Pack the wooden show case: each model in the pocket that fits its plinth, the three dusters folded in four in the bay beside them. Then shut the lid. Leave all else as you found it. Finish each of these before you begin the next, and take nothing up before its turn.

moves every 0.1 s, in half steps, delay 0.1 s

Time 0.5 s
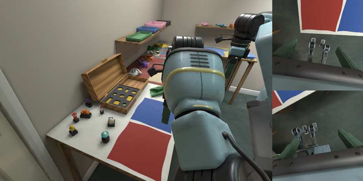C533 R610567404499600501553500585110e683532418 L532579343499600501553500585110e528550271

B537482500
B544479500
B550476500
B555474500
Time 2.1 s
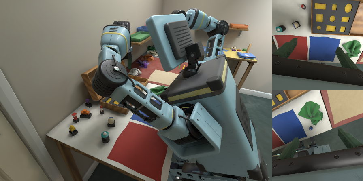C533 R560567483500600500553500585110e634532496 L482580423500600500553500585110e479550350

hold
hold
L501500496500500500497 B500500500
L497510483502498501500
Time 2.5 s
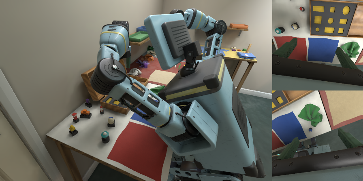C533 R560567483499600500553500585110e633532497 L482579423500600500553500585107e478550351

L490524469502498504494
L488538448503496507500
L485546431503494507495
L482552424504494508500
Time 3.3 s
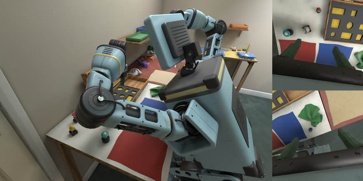C533 R560567484499600500553500585110e633532497 L475598397490599505547501589084e472564320

L483552423504494508494
L483552423503494507500
L484552425503494507495
L484552425504494508500
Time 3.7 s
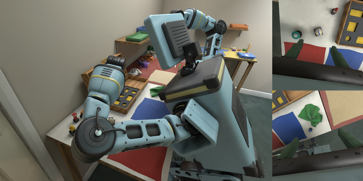C533 R560567484499600500553500585110e633532497 L472609380484598507543500590073e476575302

L482552424504494508492
L481554426503492510500
L482558431503492510500
L483558447
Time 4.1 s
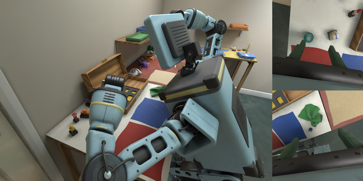C533 R560567484499600500553500585110e633532497 L468621365477597510538500593065e486587285

L485556465
L489548485
L492536497
L497520500
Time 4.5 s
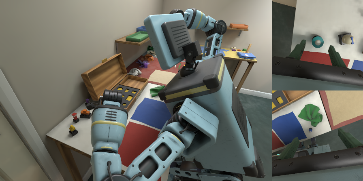C533 R560567484499600500553500585110e633532497 L466631360476597510538500593065e490592280

hold
hold
hold
L497508500
L496520502502498501500
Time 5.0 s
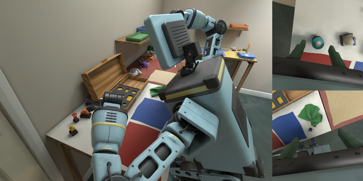C533 R560567484499600500553500585110e633532497 L466633360476597510538500593065e490592280

L495532504
L495538504
L495538504
L498534503
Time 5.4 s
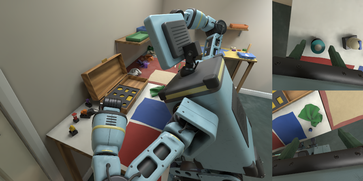C533 R560567484499600500553500585110e633532497 L465640361476597510537500593065e490594280

L499526502
L500518500
L500508500
hold
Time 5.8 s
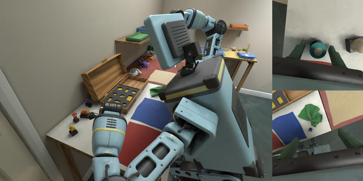C533 R560567484499600500553500585110e633532497 L464644361476597510537499593065e490594280

hold
L500500500500500500469
hold
hold
hold
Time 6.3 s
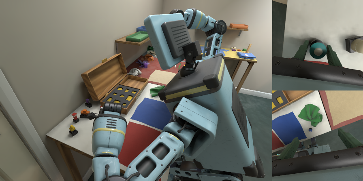C533 R560567484499600500553500585110e633532497 L464644361476597510537499593039e490594280

hold
hold
L500500500500500500495
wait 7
L500480500
L500458500
L500434500
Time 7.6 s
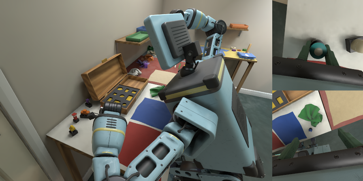C533 R560567484499600500553500585110e633532497 L464642361476596510537499593039e490594280

L500418503
L502412511
L504416525
L506434548e459460552
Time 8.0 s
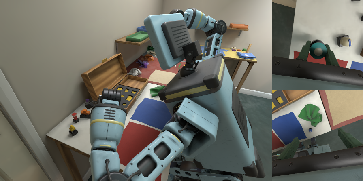C533 R560567484499600500553500585110e633532497 L465625363476596510537499593039e486589284

L507454571e451454570
L508474583e449460579
L509490589e454464583
L509498592
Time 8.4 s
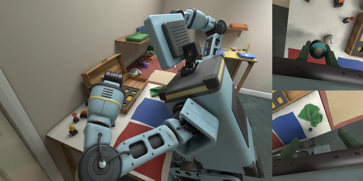C533 R560567484500600500553500585110e633532497 L466616378476597509537500593039e476580300

L509500592
L509502592
L507500591
L509500589
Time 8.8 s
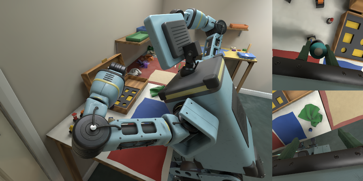C533 R560567484500600500553500585110e633532497 L468616398476597510537500593039e469576320

L510500590e489478592
L510500590
L509500592
L507500591500502500500
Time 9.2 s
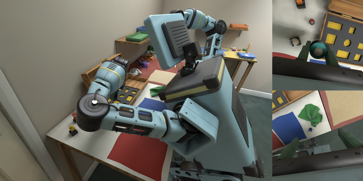C533 R560567484500600500553500585110e633532497 L470616417476597509536500593039e467572340

L507500591
L510500590
L510500590e518492586
L510500590e524490585
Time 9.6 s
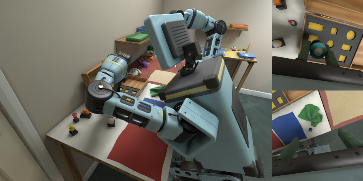C533 R560567484500600500553500585110e633532497 L472616436476597509537500593039e469571359

L510500590
L507502591
L506508589
L502522584
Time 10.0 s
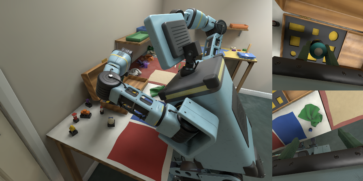C533 R560567484500600500553500585110e633532497 L473616456476597509537500593039e475572378

L496538575
L489550554
L485556531e509528526
L484548516e504520512
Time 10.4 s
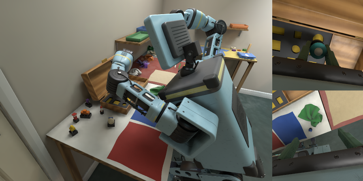C533 R560567484500600500553500585110e633532497 L472625470476597509537500593039e480578389

L490534508
L495518504
hold
hold
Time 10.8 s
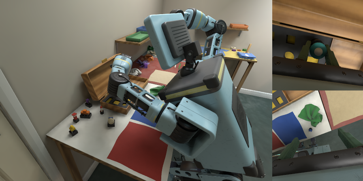C533 R560567484499600500553500585110e633532497 L470631472476597510537500593039e480580389

hold
L500500497
L500504493
L501508491
L503510492
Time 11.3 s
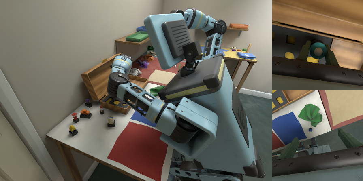C533 R560567484499600500553500585110e633532497 L470632471476597510537500593039e479580388

L502508497
L498508499
L498508499
L500510500
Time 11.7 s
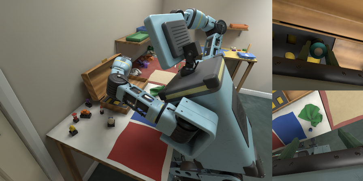C533 R560567484499600500553500585110e633532497 L471634470476597510537500593039e479581388

L500512500
L500512500
L500510500
L500510500
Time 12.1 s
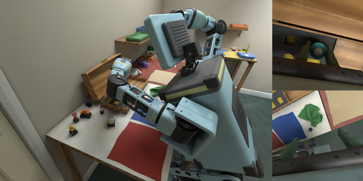C533 R560567484499600500553500585110e633532497 L471636470476597510537500593039e479583388

hold
hold
L500502500500500500515
hold
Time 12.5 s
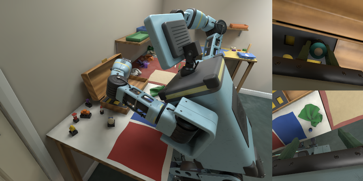C533 R560567484499600500553500585110e633532497 L471637470476597510537500593043e479583388

hold
hold
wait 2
L500500500
L501490498
